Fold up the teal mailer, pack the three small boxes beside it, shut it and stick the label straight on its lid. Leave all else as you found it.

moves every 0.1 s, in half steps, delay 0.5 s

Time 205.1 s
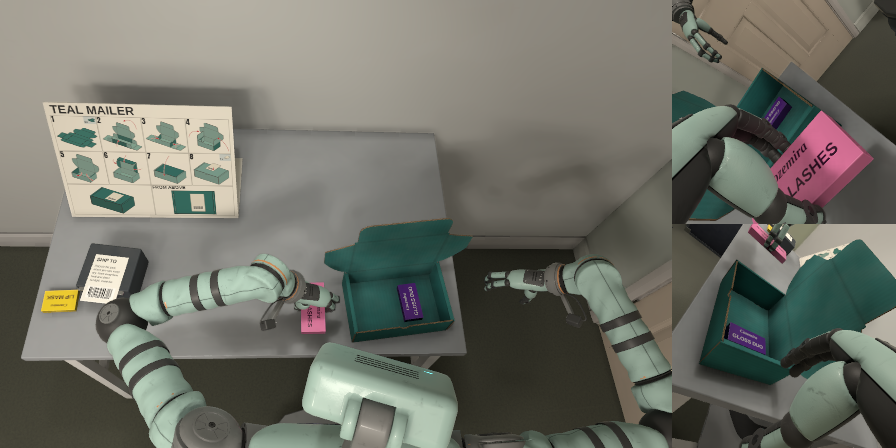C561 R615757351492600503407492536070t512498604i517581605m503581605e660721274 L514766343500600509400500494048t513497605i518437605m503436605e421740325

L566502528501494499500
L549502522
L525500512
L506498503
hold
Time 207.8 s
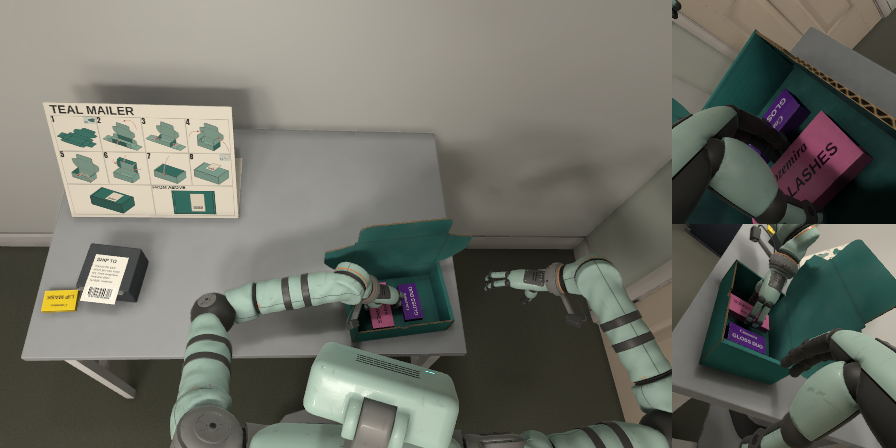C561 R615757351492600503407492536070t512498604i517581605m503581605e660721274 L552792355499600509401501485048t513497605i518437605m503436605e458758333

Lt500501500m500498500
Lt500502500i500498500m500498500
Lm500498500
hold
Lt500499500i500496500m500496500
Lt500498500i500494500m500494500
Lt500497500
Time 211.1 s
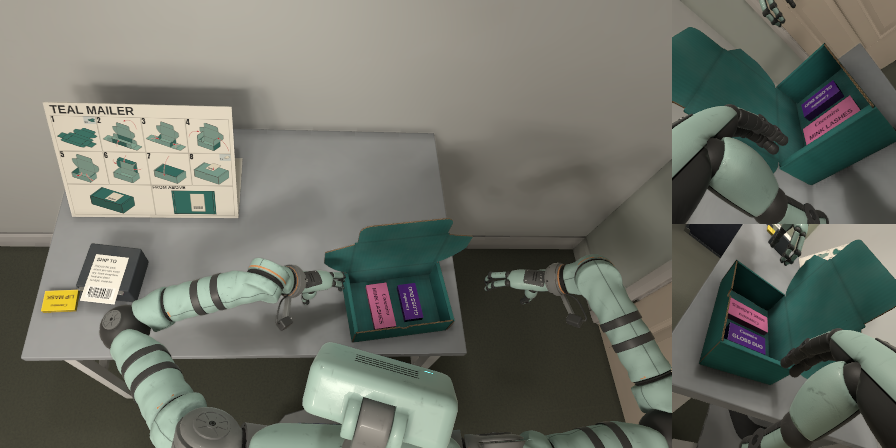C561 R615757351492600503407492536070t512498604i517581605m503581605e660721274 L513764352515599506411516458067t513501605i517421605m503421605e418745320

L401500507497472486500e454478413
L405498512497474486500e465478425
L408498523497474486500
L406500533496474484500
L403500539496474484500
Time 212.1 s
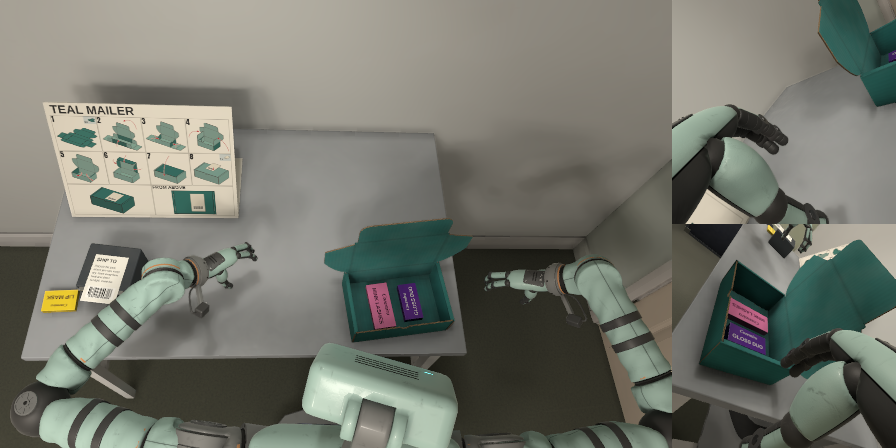C561 R615757351492600503407492536070t512498604i517581605m503581605e660721274 L466765364536593511443531424067t513501605i517421605m503421605e394737283

L401496479493482513500
L401496471490484515500
L403496469490484515500
L404496468491484517500
L404496468491484517500
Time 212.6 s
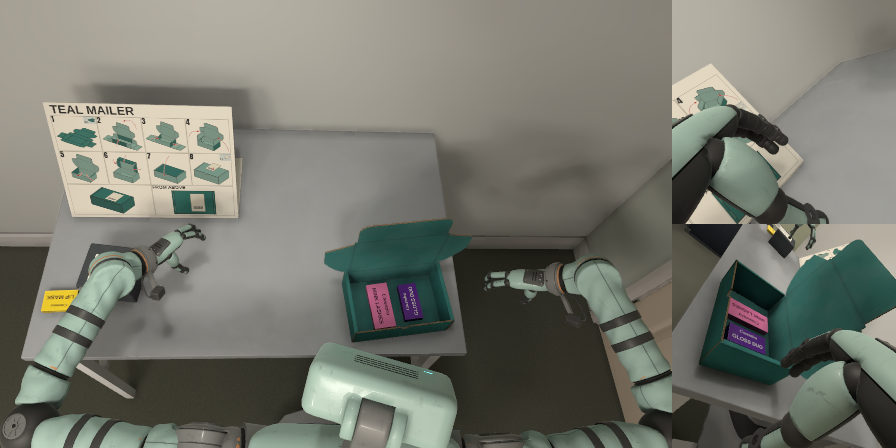C561 R615757351492600503407492536070t512498604i517581605m503581605e660721274 L438765373541590517467532411067t513501605i517421605m503421605e392737275

L403498469490484515500
L403498469489484517500
L401496468490484518500
L403496469491484517500
L403500469490484515500
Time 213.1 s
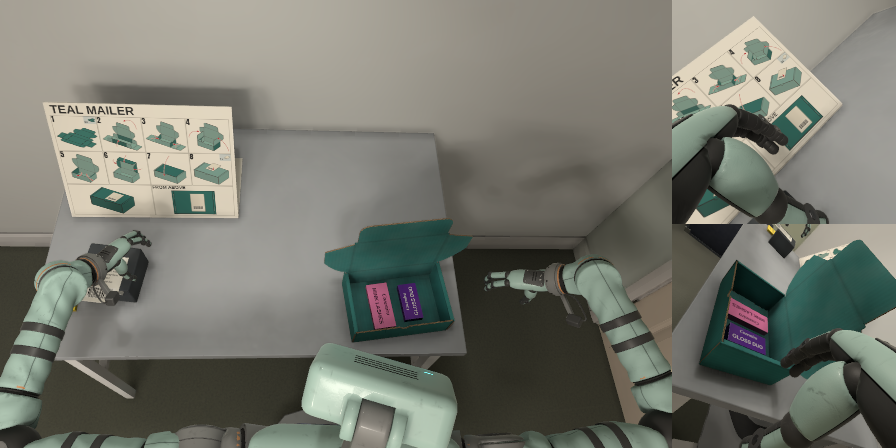C561 R615757351492600503407492536070t512498604i517581605m503581605e660721274 L410764366526595516478522405067t513501605i517421605m503421605e390730264

L404508471489482517500
L421532477490482518500
L444554480490482518500
L470558487491486514500
L492550494494490511500
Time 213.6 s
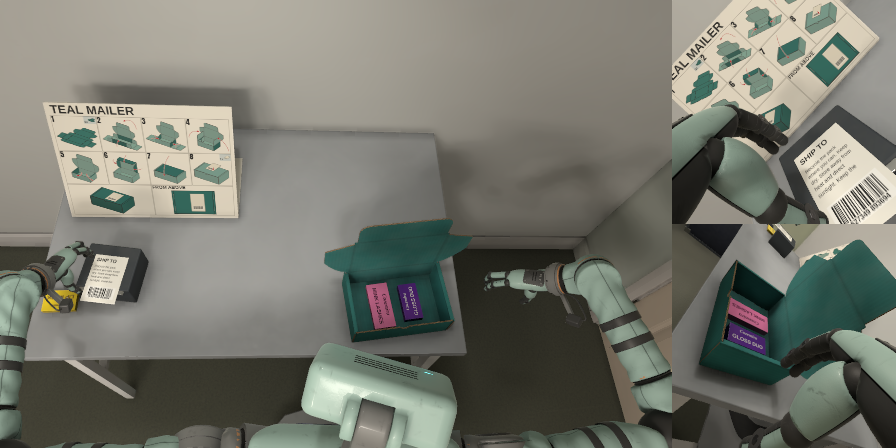C561 R615757351492600503407492536070t512498604i517581605m503581605e660721274 L382764358510599511490512401067t513501605i517421605m503421605e390727259

L500528497
hold
L501498499
hold
L501500499
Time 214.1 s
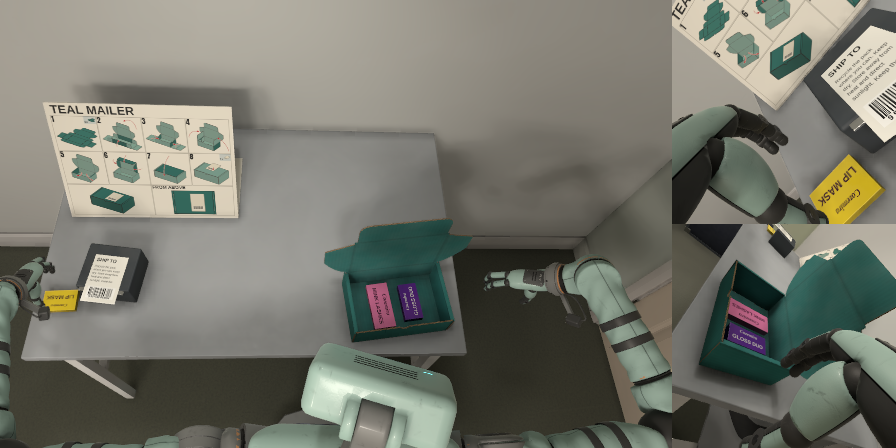C561 R615757351492600503407492536070t512498604i517581605m503581605e660721274 L363774352494600502505502400067t513501605i517421605m503421605e390727260

L501518499500498500500
L500538497
L499550499
L499554499
L500546497
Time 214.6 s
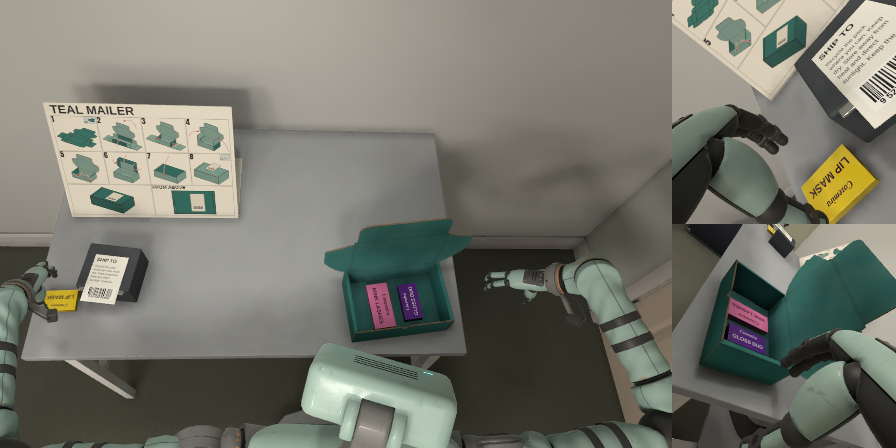C561 R615757351492600503407492536070t512498604i517581605m503581605e660721274 L362778352491600501507501400067t513501605i517421605m503421605e390728260

L500532497
L501514499
L501502499
hold
L500496497
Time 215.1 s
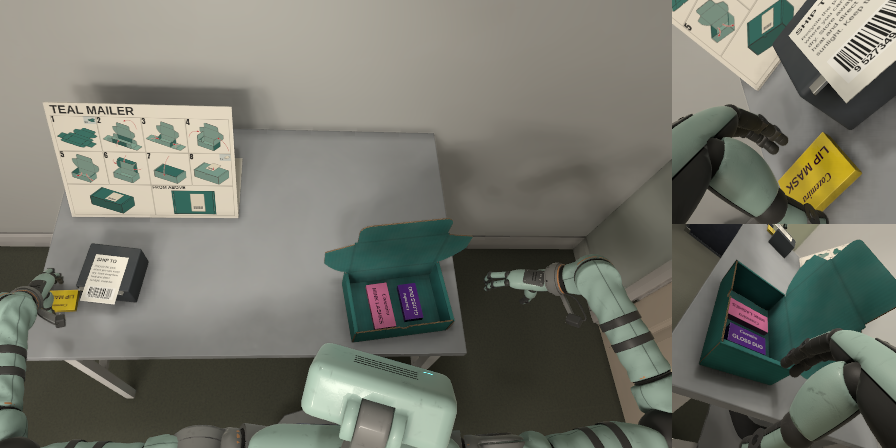C561 R615757351492600503407492536070t512498604i517581605m503581605e660721274 L362789352491600500508501400067t513501605i517421605m503421605e391734261

hold
hold
L503496497
hold
L501496496
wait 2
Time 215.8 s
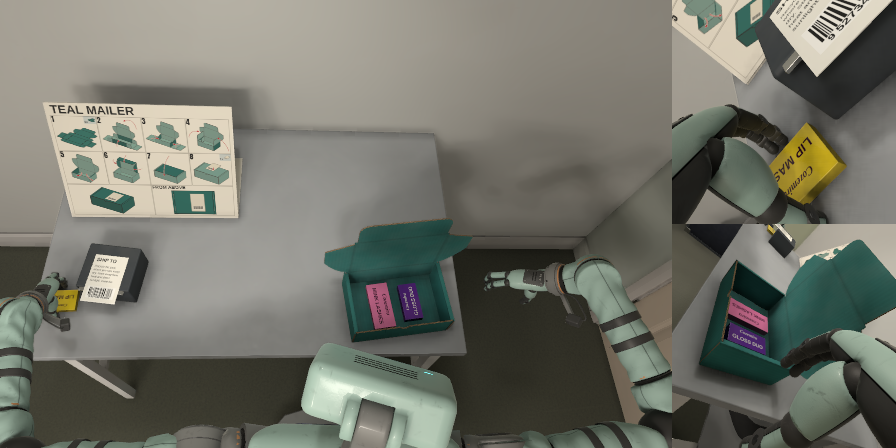C561 R615757351492600503407492536070t512498604i517581605m503581605e660721274 L362794352491600500508501400067t513501605i517421605m503421605e391737262

hold
Lt500495500i500506500m500505500
hold
Lm500505500
Lt500496500i501506500m500505500
Lt500495500m500505500
Li500505500m500505500
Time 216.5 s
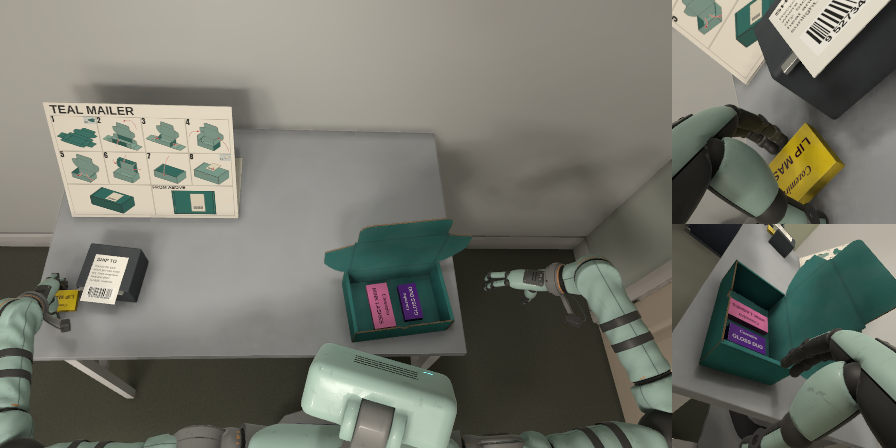C561 R615757351492600503407492536070t512498604i517581605m503581605e660721274 L362794352491600500508501400067t513501605i517421605m503421605e391736261

Lt500496500i500505500m500505500
Lt500496500i500505500m500505500
Lt500501500i500500501m500505500
Lt500499500i500501500m500499500
Lt500494500i500503500m500500499
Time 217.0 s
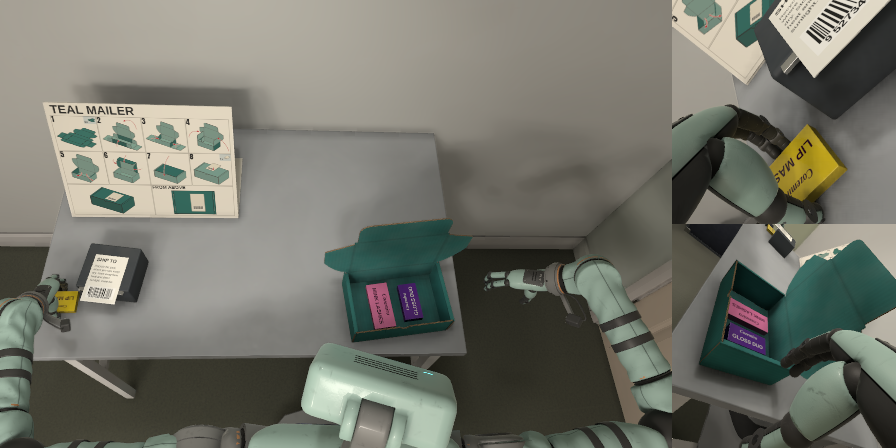C561 R615757351492600503407492536070t512498604i517581605m503581605e660721274 L362794352491600500508501400053t513495605i518430605m503428605e391736261

Lt500489500i500506499m500501500
Lt500491500
Lt500491499m500504500
hold
Lt501492499
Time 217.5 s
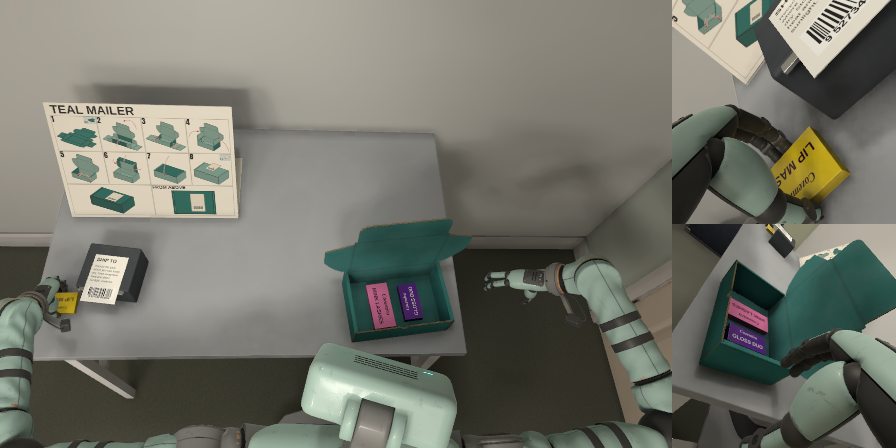C561 R615757351492600503407492536070t512498604i517581605m503581605e660721274 L362794352491600500508501400048t513494605i518433606m503432605e391736261

hold
L499484499500502500500
L496464496500510497500
L492440494501518496500
L489420494501524496500
L487406493500528494500
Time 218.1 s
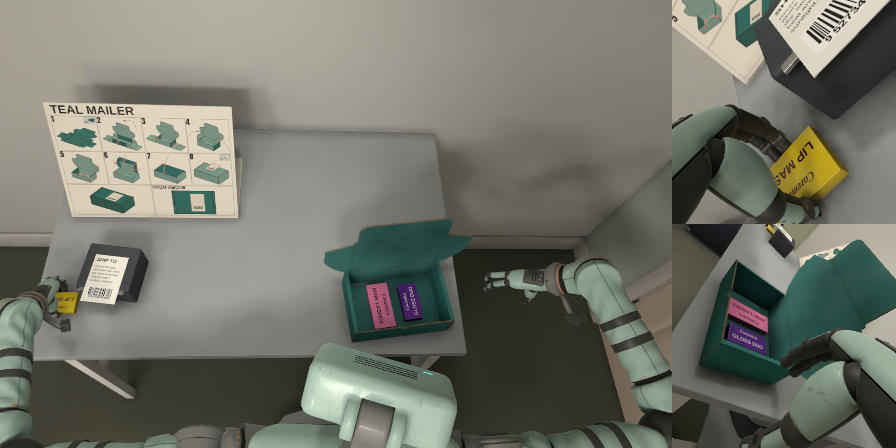C561 R615757351492600503407492536070t512498604i517581605m503581605e660721274 L362794352491600500508501400046t513492604i518433605m503433605e391736261

L487400493500530494500
L496406496501530496500
L513418499501532493500
L542442503501532493500
L572472508500532494500
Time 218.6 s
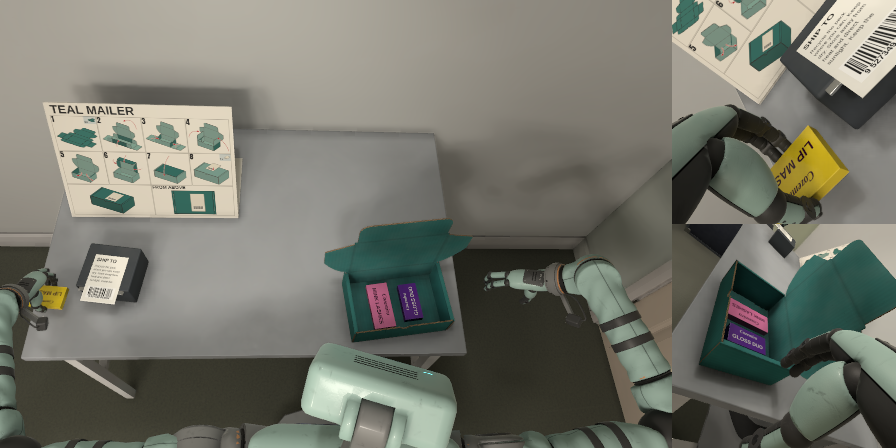C561 R615757351492600503407492536070t512498604i517581605m503581605e660721274 L360780351495600502492502400046t513492604i518434605m503433605e391733262

L590492512500532494500e500498500
L596500515501530493500
L597504514501528493500
L599504515501530493500
L599502515500530492500
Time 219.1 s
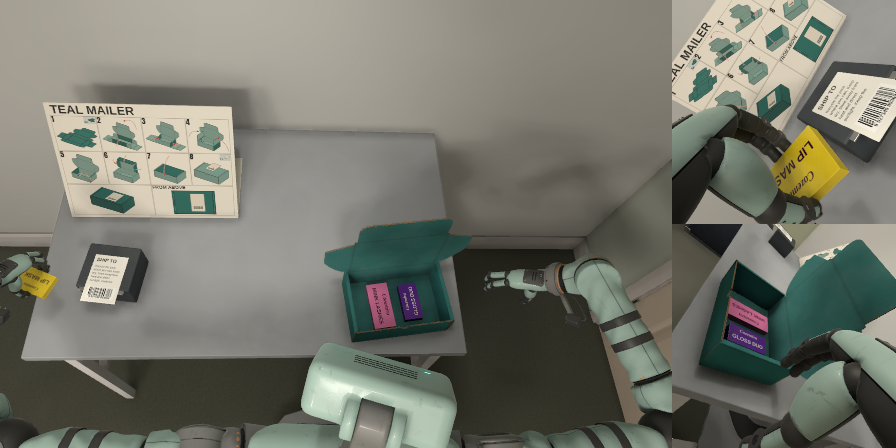C561 R615757351492600503407492536070t512498604i517581605m503581605e660721274 L365760352501600504463504407046t513492604i518434605m503433605e390726267

L600502514500530492500
L597504514501530493500
L597504514501530493500
L599502515503530492500
L599502515503530492500
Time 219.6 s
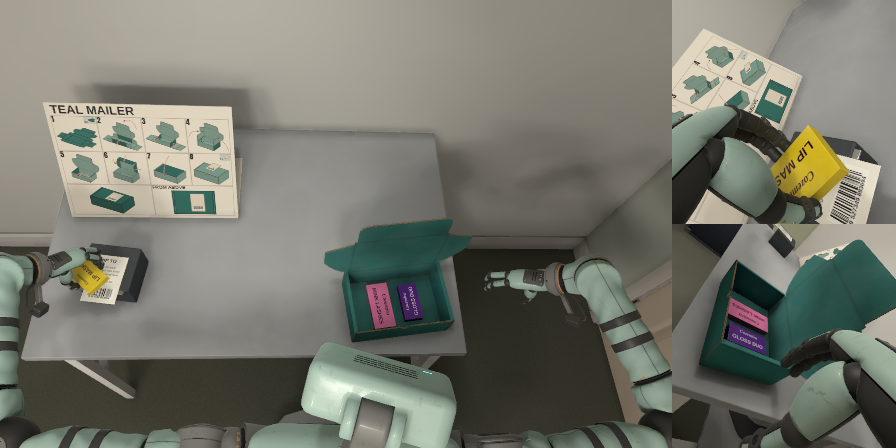C561 R615757351492600503407492536070t512498604i517581605m503581605e660721274 L392760356507600504437507422046t513492604i518434605m503433605e390727268

L595502514501528493500
L589502514501526493500
L576502512500524494500
L565502509500520494500
L545500506501512496500
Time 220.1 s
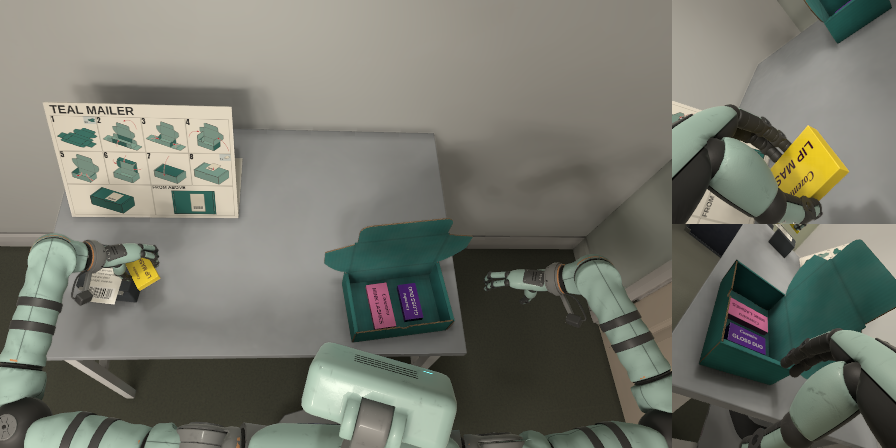C561 R615757351492600503407492536070t512498604i517581605m503581605e660721274 L419761361514599502418512444046t513492604i518434605m503433605e391730276

L520498500
hold
hold
hold
hold
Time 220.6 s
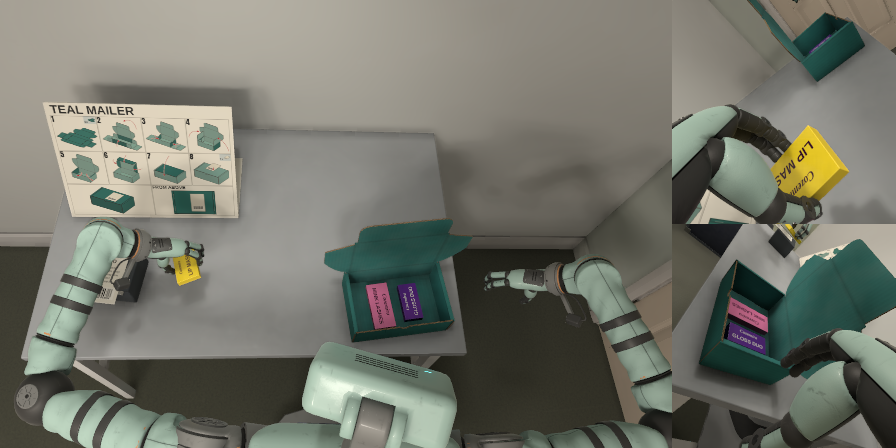C561 R615757351492600503407492536070t512498604i517581605m503581605e660721274 L440762364519598498408517464046t513492604i518434605m503433605e395736288

hold
L500498500
hold
L499498499
Lt499492500
hold
B500499501
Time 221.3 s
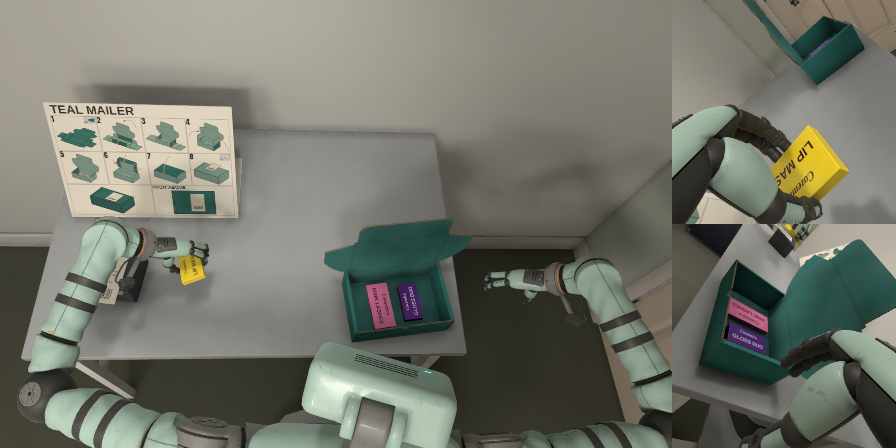C561 R615757351492600503407492536070t512498604i517581605m503581605e660721274 L442762364519598498408517464046t513492604i518434605m503433605e395737289

B499493504
B498480510
B496466516
B495455521
B494447525
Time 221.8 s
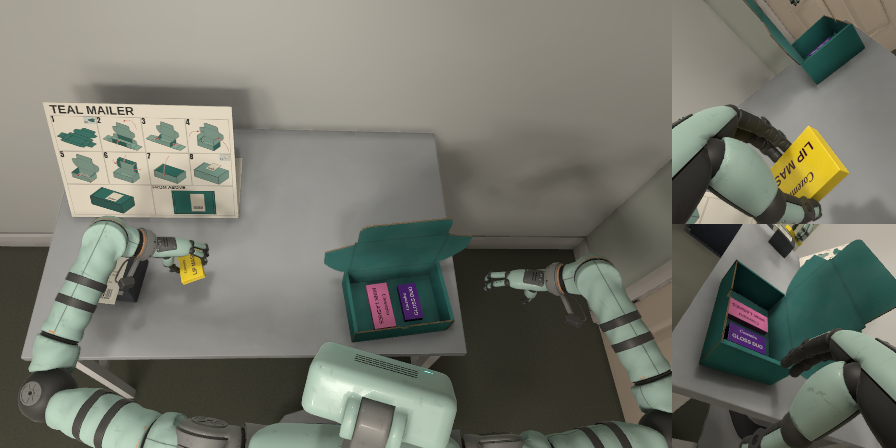C561 R615757351492600503407492536070t512498604i517581605m503581605e660721274 L442763365519598498408517464046t512492605i518434605m503433605e396737290

B494443528
Lt501491500 B494442528
B494444527
B495451524
B496460520
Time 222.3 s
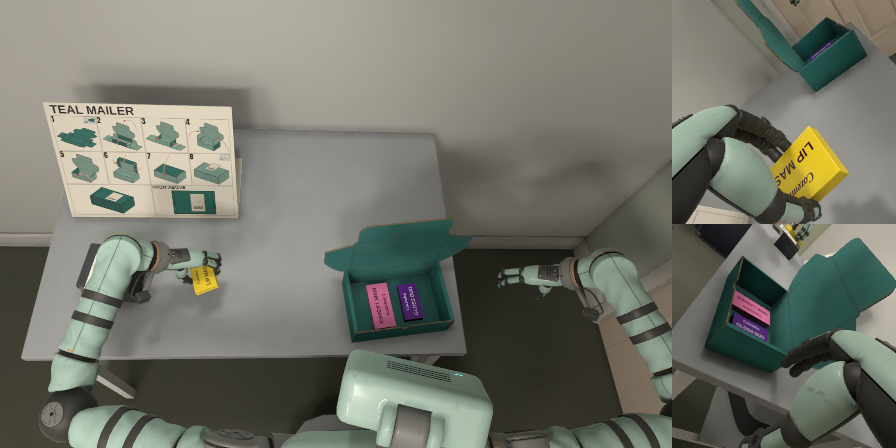C561 R625757354492600502405492530070t512498604i517581605m503581605e672722278 L451763358519598499410517459046t512492605i518434605m503433605e407737282

B497472514
B498486507
hold
hold
hold
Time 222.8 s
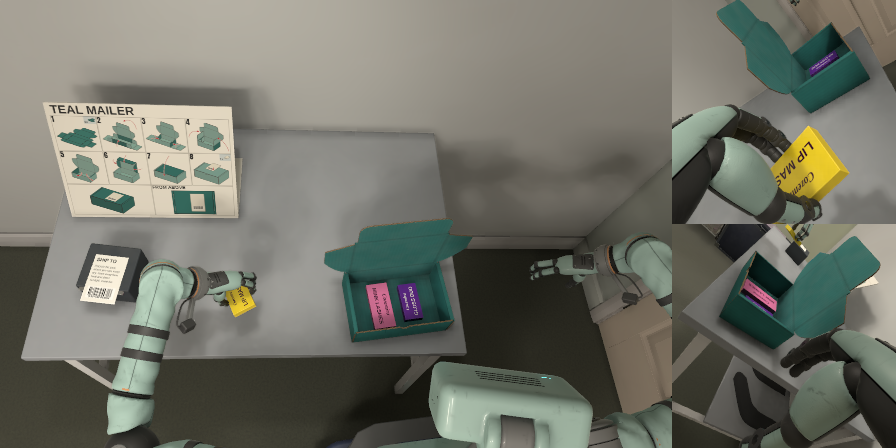C561 R644758360491600501402491520070t512498604i517581605m503581605e699721291 L471762347519598501415517450046t512492605i518434605m503433605e435737266

hold
hold
hold
hold
hold
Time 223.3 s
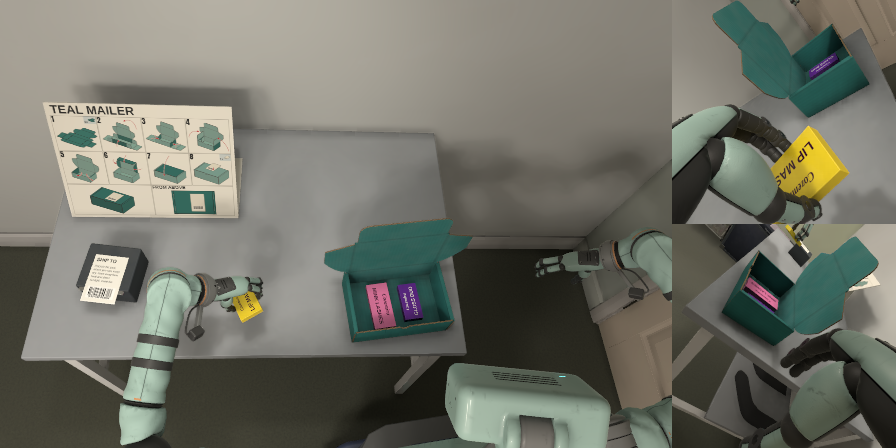C561 R646757362492600501402492518070t512498604i517581605m503581605e705721294 L473763345519598502416518449046t512492605i518434605m503433605e442737263

L524500502501504501500
L555502505501508504500
L578502508503510506500
L590504509504512507500
L596504510504514507500
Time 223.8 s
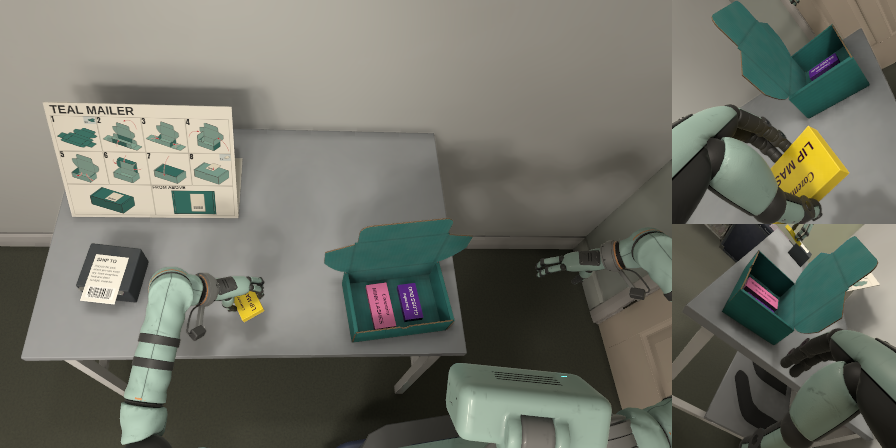C561 R647757362492600501402492518070t512498604i517581605m503581605e705721294 L474763345519598502416517449046t512492605i518434605m503433605e442737263

L597504511504514507500
L599506510504512507500t502491499i499505500m500503499
L600506511506512506500
L600506511506514506500
L600504511504514507500
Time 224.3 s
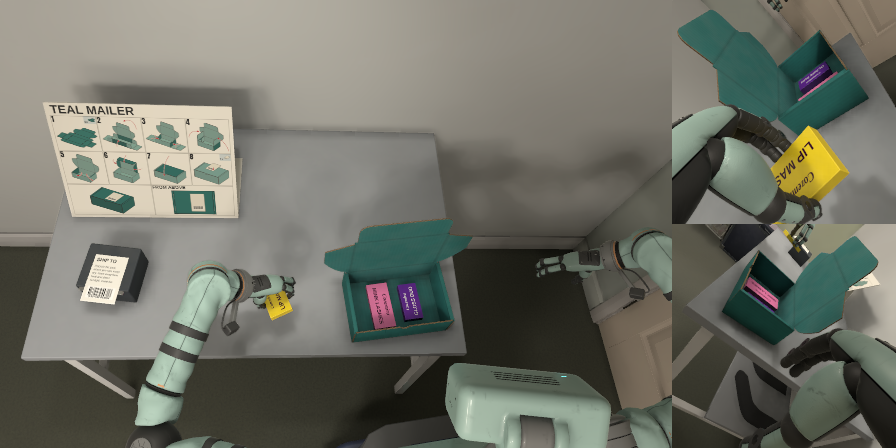C561 R647757362492600501402492518070t512498604i517581605m503581605e705721294 L492764347514599502411513457046t512492605i518434605m503433605e443739269

L599504510504514507500e550522574
L597506511504514507500t499492499i500506499e556520571
L592504511506512506500e559514566
L583502508506512506500
L571504506504510504500
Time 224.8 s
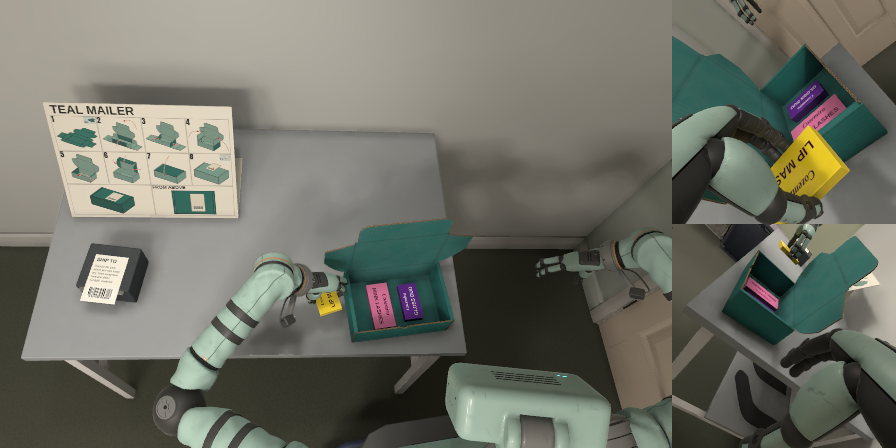C561 R647757362492600501402492518070t512498604i517581605m503581605e705721294 L520767351507600505405508469046t514491605i517433606m503433605e451744286

L555502505503508503500
L528500500501504501500
hold
L497496497
hold
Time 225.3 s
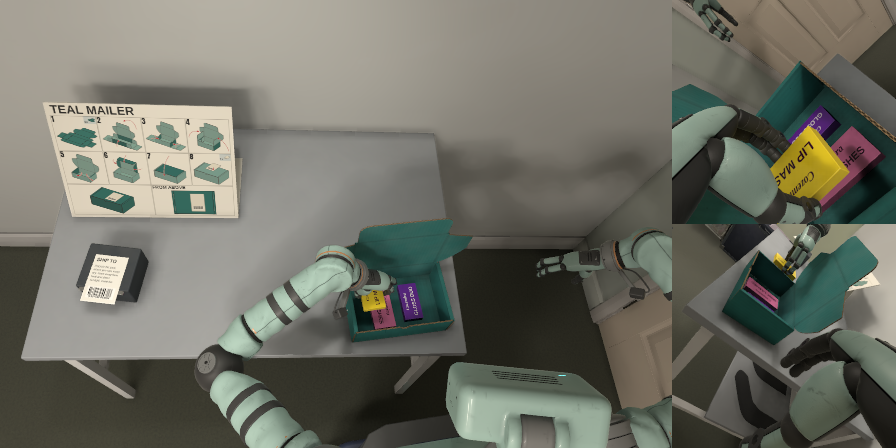C561 R647757362492600501402492518070t512498604i517581605m503581605e705721294 L545769354500600508402502482046t513492604i517434605m503433605e465748304

hold
hold
L500514500
L501532501
L501548501
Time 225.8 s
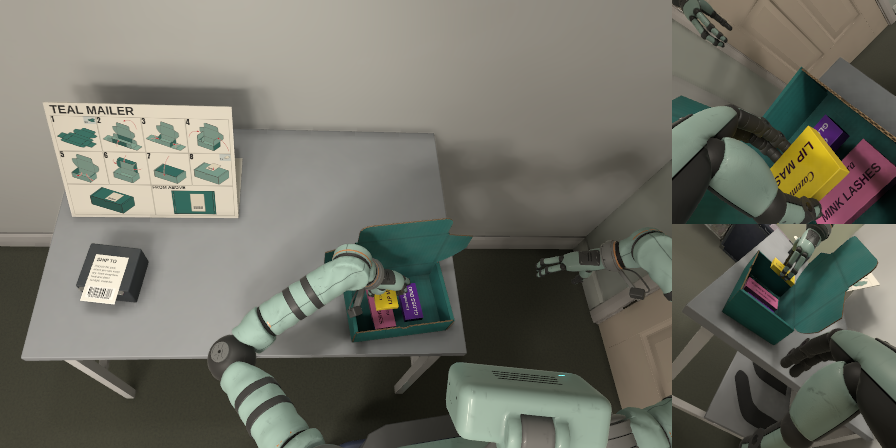C561 R647757362492600501402492518070t512498604i517581605m503581605e705721294 L551769354499600509401501484046t513492604i517434605m503433605e471748309

L500556500
L499554499
L500546497
L500534497
L499522499
L497510497
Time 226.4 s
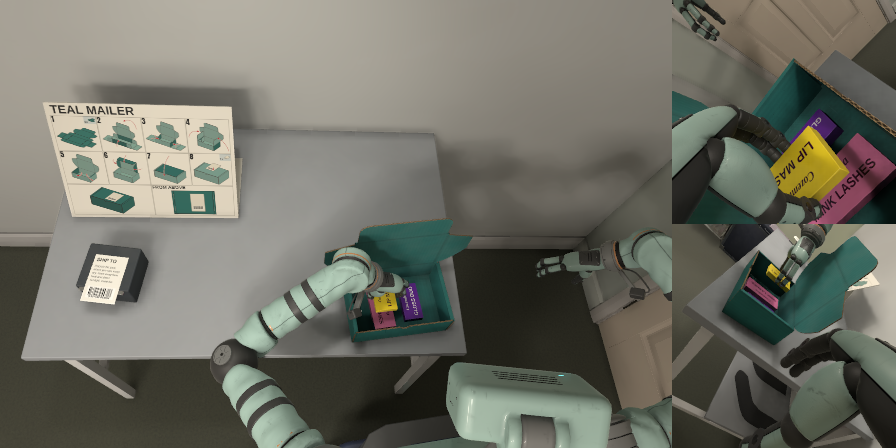C561 R647757362492600501402492518070t512498604i517581605m503581605e705721294 L551776355500600509401501484046t513492604i517434605m503433605e472752308

hold
hold
hold
hold
L499496499
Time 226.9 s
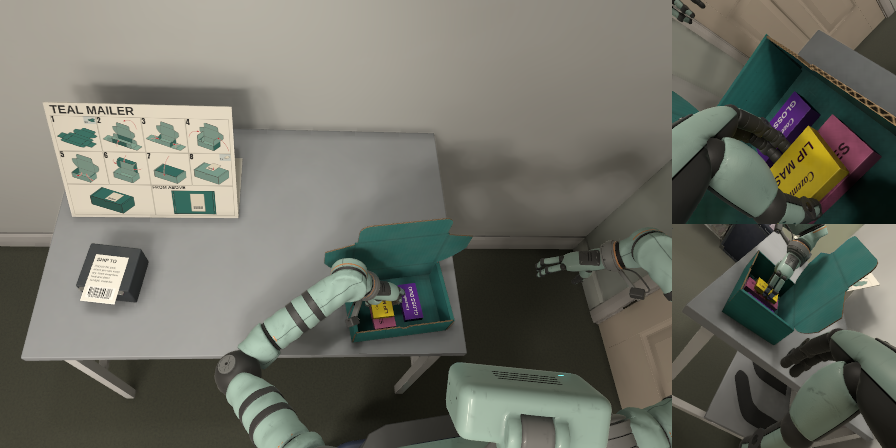C561 R647757362492600501402492518070t512498604i517581605m503581605e705721294 L551789355500600509401501484046t513492604i517434605m503433605e473759304

hold
L499496499
hold
L499496499
hold
Lt499496500i500502500m500502500
Lt501500500i500501500m500501500
Lt500501500i500499500m500499500
Lt500501500i500498500m500498500
Lt500502500i500497500m500497500
Lt500503500i500497500m500497500
Lt500503500i500494500m500495500
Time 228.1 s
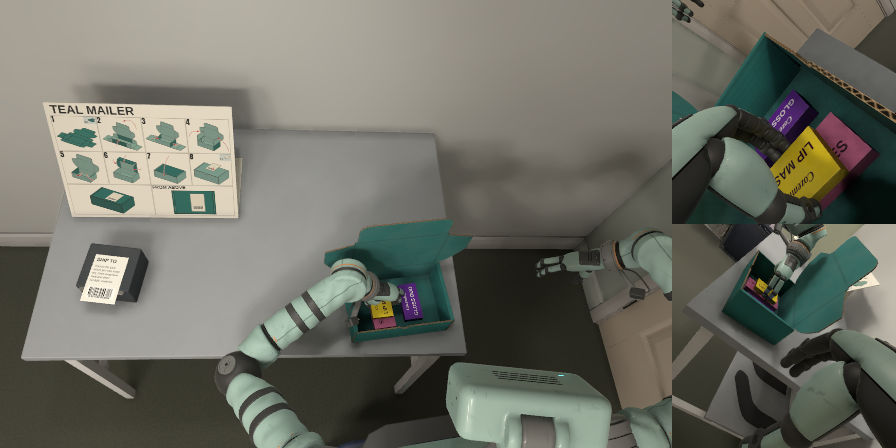C561 R647757362492600501402492518070t512498604i517581605m503581605e705721294 L551789355500600509401501484046t513492604i517433605m503433605e473759304

Lt500501500
Li500497500
hold
hold
hold
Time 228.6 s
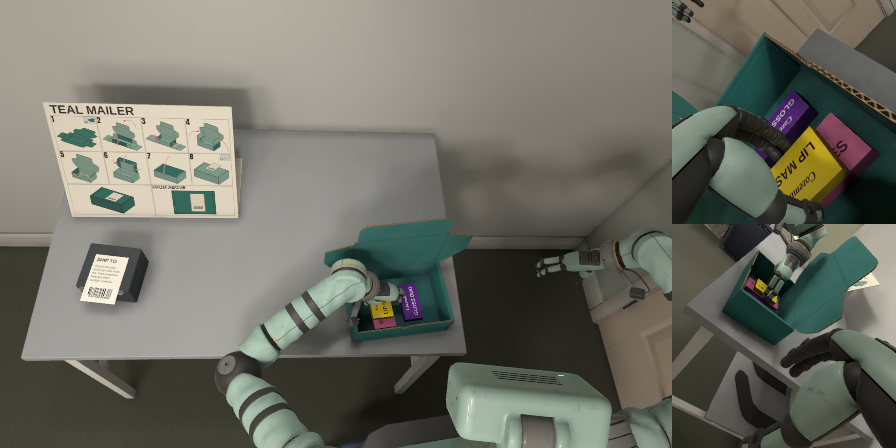C561 R647757362492600501402492518070t512498604i517581605m503581605e705721294 L551789355500600509401501484053t513495604i518430605m503430605e473759304

R482492504503490500500t500502500i500498500 L500486497t500502500i500497500m500497500
R463488514507478499500t500505501i500496501m500498500 L500472497e501492507
R450486521509472497500t500502500i500498500 L497454497i500498500e500482511
R445486523507470499500t500502500i500499500m500499500 L497440497
R443484522507470499500t500506500i500496500m500498500 L499424499
R443484522510470499500t500499500i501500500m500499500 L497412497500502500500
R445484521510470499500t500505500i500496500m500497500 L487412493503508500500
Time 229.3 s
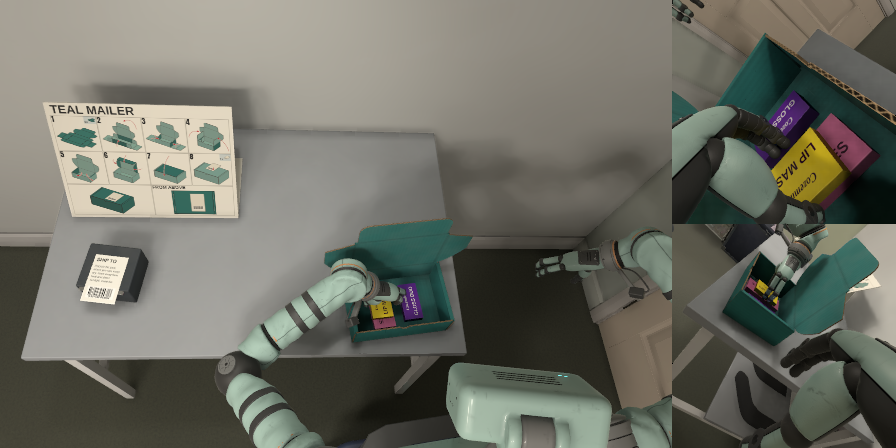C561 R645757362492600502402492515070t512498604i517581605m503581605e704722296 L551788355499600509401501484058t513496604i518426606m503426605e473759304

R446484522510470499500t500498500i500500499 L472418488503514500500
R445484523510468499500t500503500i500498500m500499500 L444438480503518500500
R443484522510468499500t500498500i500501500m500499500 L417458472503520500500
R443484522509470497500i500501500 L403470469503518500500e445488447
R447484521509472497500 L401476468503518500500
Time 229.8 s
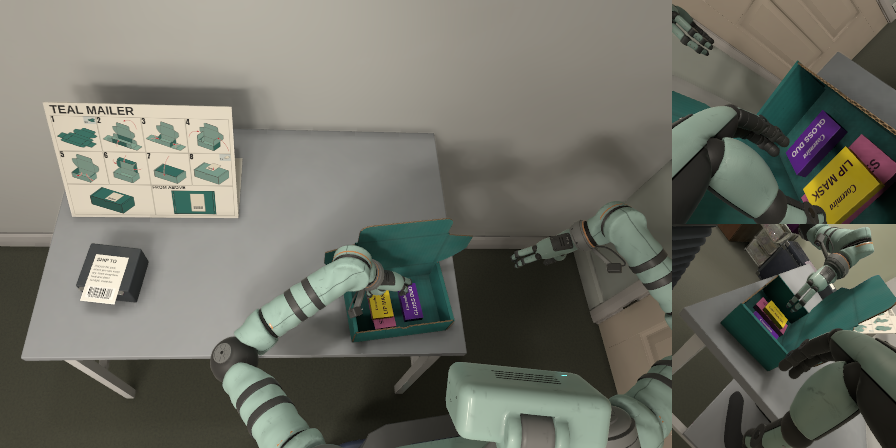C561 R631754370492599507401494486061t513504605i518576606m503579605e695730314 L551770355499600509401501484061t513498604i518424606m503423605e472748309

R452486519508474500500 L403478466503518500500
R460490517507478499500 L404478473504518501500
R479492507504486499500 L411480500504520501500
R494494500 L423484530504522501500
L451488559503520503500
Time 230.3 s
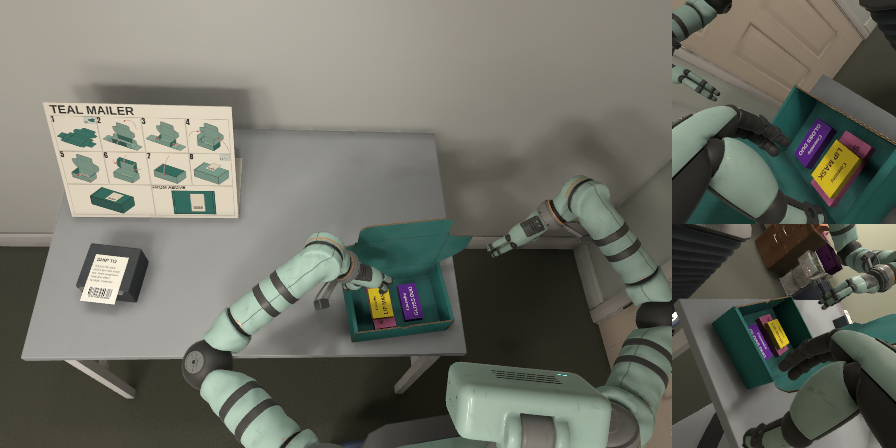C561 R616751377491599512410497457060t512504605i518576605m503577605e680732330 L534755350501599513400501500061t513498604i518424606m503423605e460738302

L479494576503516503500
L492496572501512501500
L495498552503508500500
L497498525504504501500
L499498507
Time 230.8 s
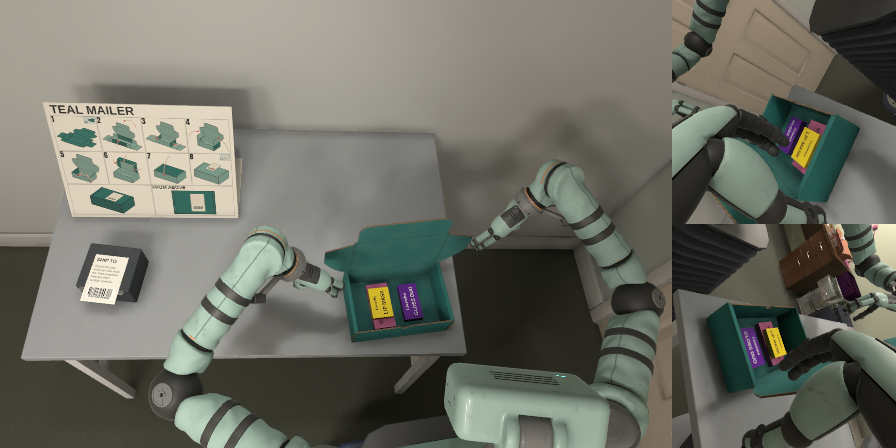C561 R607749381490598515419501442061t512503605i518576605m503576605e671730337 L509749349504598517402501519061t513498604i518424606m503423605e451733291

hold
R500498497
hold
hold
R501498499
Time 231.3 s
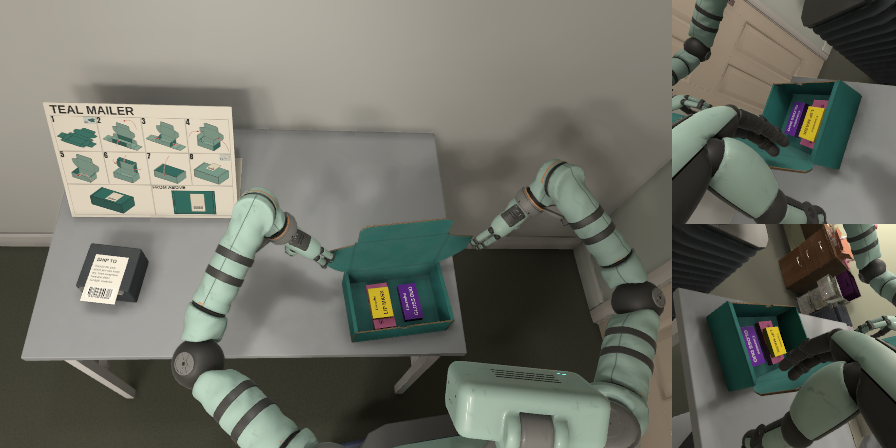C561 R607749381490598515418501442061t512503605i518576605m503576605e671730337 L506749365506598518405500530061t513498604i518424606m503423605e459731303

L501498499
hold
L500498497
hold
hold
R482500496 L520500500
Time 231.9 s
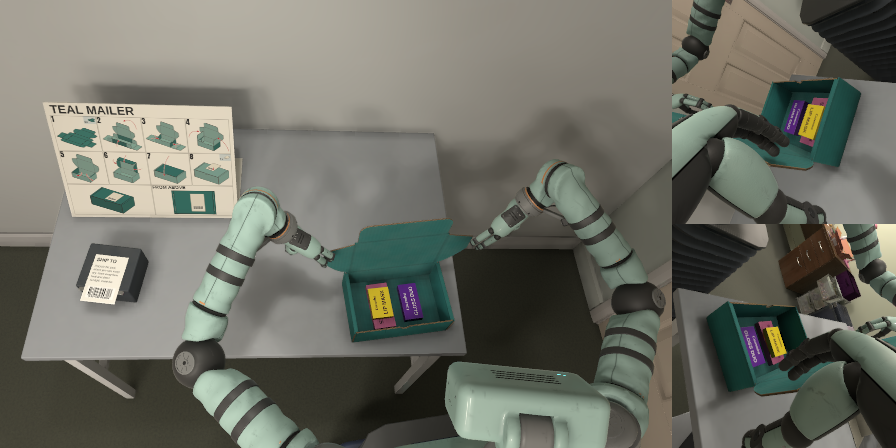C561 R607749381490598515418501442061t512503605i518576605m503576605e671730337 L506749365505598518405499530061t513498604i518424606m503423605e459731303

R462504493 L541504505
R448508490 L555508508
R438510488 L561510508
R441512488 L559512506
R449512488 L552512505e532522524
R461508488 L541508505
R473504493 L530504502
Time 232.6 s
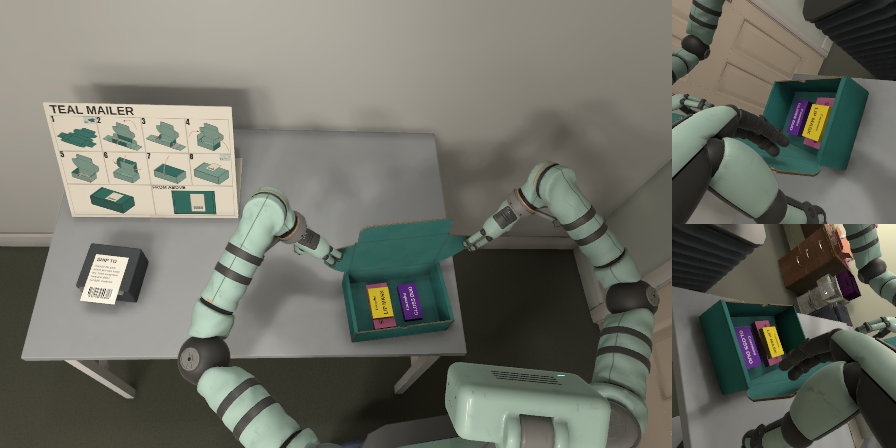C561 R602750380490598515418501442061t512503605i518576605m503576605e668731338 L512750366505598518404499530061t513498604i518424606m503423605e461732305

R484500496 L516500499
hold
hold
hold
hold
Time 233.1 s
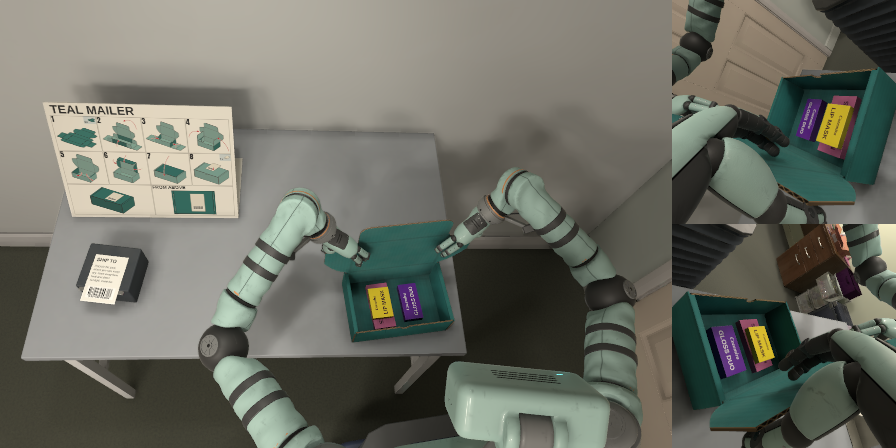C561 R587754378490598515419501442061t512503605i518576605m503576605e660735342 L526754369505598518404499530061t513498604i518424606m503423605e468736311

R506496494500510503500t500501500i500496500m500497500 L497496494500490497500t500496500i500502500m500503500
R507496490500520506500t500503500i500494500m500495500 L496496490500480494500t500494500i500504500m500505500
R507496487500526506500i500494500m500495500 L497494486500474494500t500494500i500504500
R507494487500530506500t500503500i500494500m500495500 L499494484500470494500t500494500i500504500m500505500
R506496489500528506500t501503500i500495500m500495500 L500496489500472494500t500495500i500504500m500505500
R503496492500522506500t501503500i500495500 L500498492501478496500t501495500i500504500
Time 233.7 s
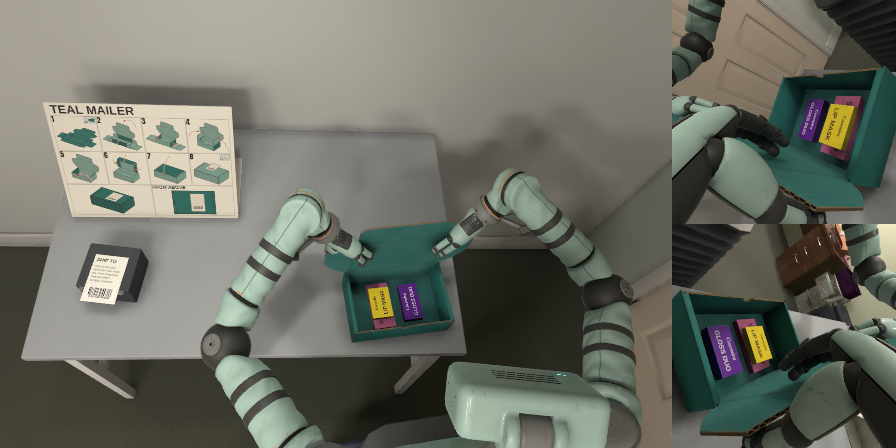C561 R586754378490598515418500443061t512503605i518576605m503576605e659735342 L527754368505598518404500529061t513498604i518424606m503423605e469737312

R501496493499520504500t501503500i500495500m500495500 L500498492501480496500t501496500i500505500m500505500
R501496493499520504500t501503500i500495500m499495500 L500496492501480496500t501496500i500505500m500505500
R501496493500522506500t502504500i500495500 L500496492501478496500t502496500i500505500m500505500
R503496492500524506500i500495500m499495499 L503496492500476494500i500505500m500505500
R500496492500524506500t502504500i500496500m499494499 L503496492500476494500t502497501i500505500m499505500
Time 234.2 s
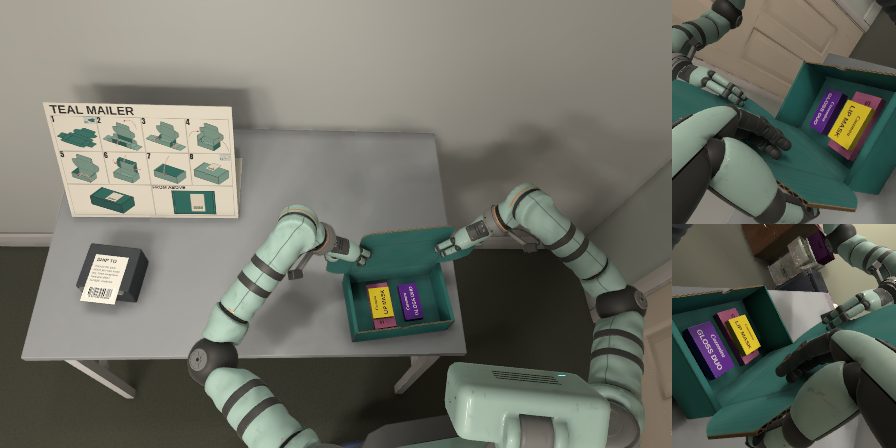C561 R588753375489598518406496465050t511506605i518567605m504572605e666738338 L526753366505598520400505504048t511490604i518430605m503428605e464740306

R500496492500524506500t502505500i500496500e510514490 L501496493503476494500t502497501i500506500m499505500
R500496489499528507500i500496500m499495500 L504496490503472494500t502496501i500506500m499506500
R499496487499530507500t502505500i500496500m499495500 L506496486501470493500t502495500i500506500m499506500
R497496483500520506500t502505500i500496500m499495500 L507498485501482496500t502494500i500506500m499506500
R496498482t502500500i500496500m499494500 L510498485501494499500t502493500i500506500m500506500
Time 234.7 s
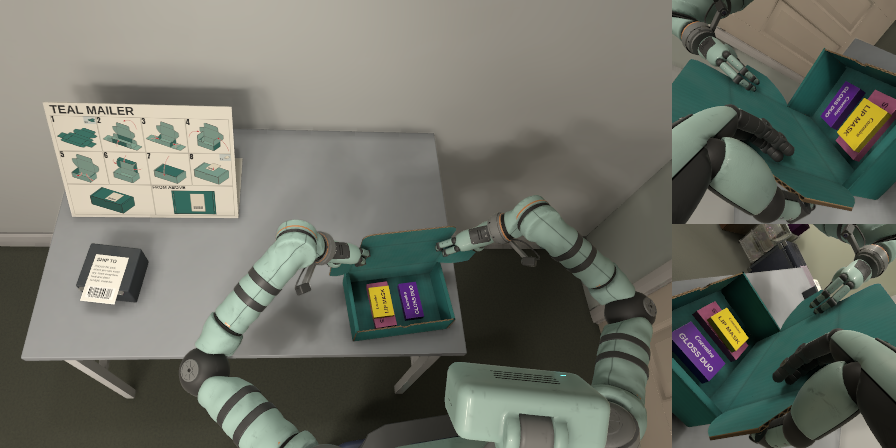C561 R588753374488597519402491485041t511511605i518560605m504570606e671739335 L527753364505597522402509483038t511485604i518437606m504432606e460741301

R495498483500502500500i500496500m499495500 L511498486i500506499m500507499
R493498484i500495500m500495500 L510498487t501493499i500506500m500507499
R492498486i500495500m500494500 L511498489t501498499i500505500m500501499
R493498487i500495500m500494500 L511498489i500505500
R493498487i500495500m500494500 L511498492i500506500
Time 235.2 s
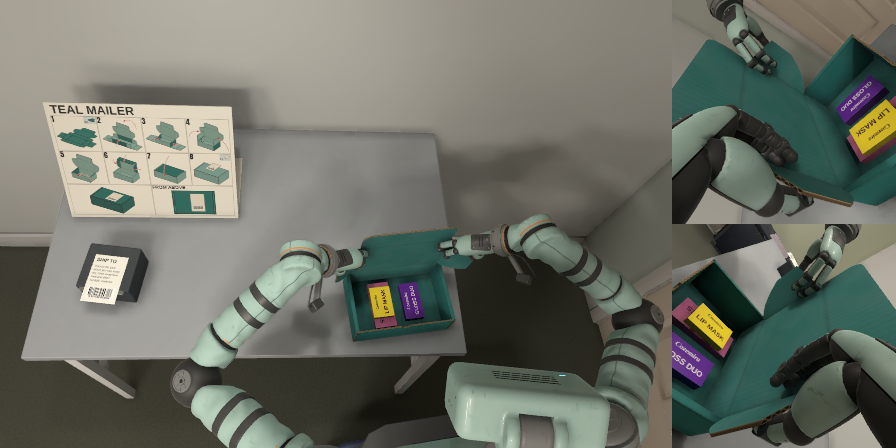C561 R587753371488597521401486506032t511514605i517554605m504564605e675741332 L528753361505597524408514464027t511481605i517446606m503438606e457742297

R492498489t501503500i500495500m500494500 L511498492t502494499i500503500m500501500
R492498491t501503500i500495500m500494500 L511498494t503488498i500504498m500503499
R493498493m500494500 L510498496t503483496i500506496m500505499
R494498494m500494500 L509498494t503482496i500504497
R494498494m500494500 L509498497t502484496i500503497m500505499
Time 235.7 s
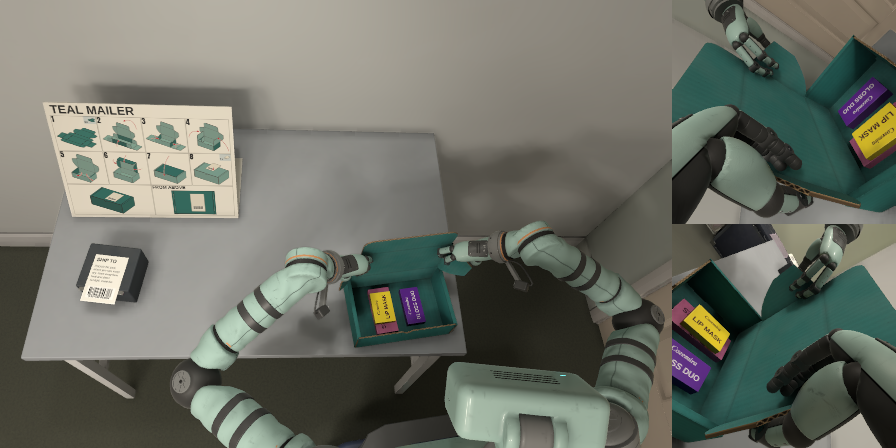C561 R586753368488597521401486506028t511510605i517547605m503555606e676741331 L531753359505597524408514463021t511482605i518454606m504442605e457742297

R493498496500502500500t502506499i500498499m500499499 L511496500499498499500t502489497
R490498498500504500500t502511499i500495498m500499498 L511496503499496499500i499504498
R492498500t502516498i499492497m500499498 L507496501t501492498i499506498
Rt502517498i499492497m500497499 Lm500501500
Rm500498499 Lt501491497
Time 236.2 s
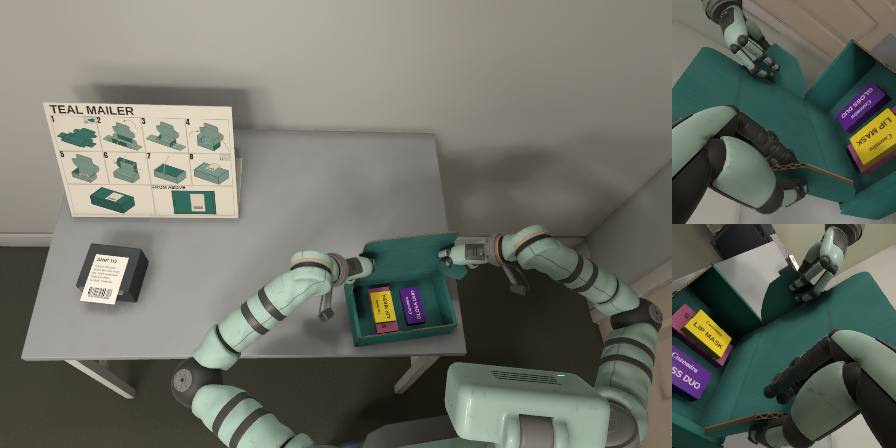C561 R584754366488597521401486506022t511509605i518542605m503546606e675741332 L533754358505597524408514463006t512472603i518461603m504447604e457743297

Rt501512497i499495497m500495499 Lt501490497i499507497m500502500
R500496497t501511498m500495500
R497498494t501511498i499496498m500495500 L504498499
R490500493t501512498i498497499m500496500 L513500496t501489497
R486502489t502512497i498496498m500497499 L518502493e513514510
